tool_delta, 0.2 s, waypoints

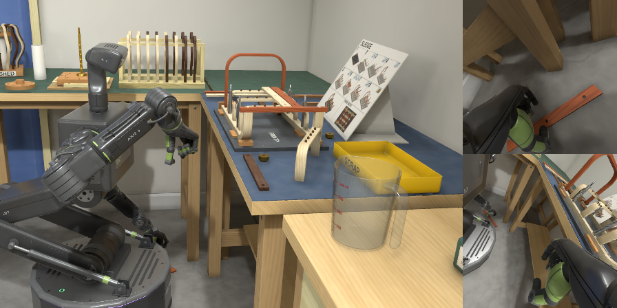R -135 476 1293, 0 100 0, 43 0 90, 24, tips 17 19 106, 16 74 107, 6 43 74, -10 41 66, -21 39 59. L -314 1214 2045, -6 100 -7, -70 -9 -71, 28, tips 16 -17 108, 16 -77 110, 6 -44 75, -10 -40 66, -21 -39 60. Base. Camera 1264, 1 33 95, 100 -4 0

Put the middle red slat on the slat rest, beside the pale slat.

R500500500500500500499t500499500i500500500m500501499l500500500 L498500506500499500498t500498498i500499499m500500499r499500500l501500500 B500500500
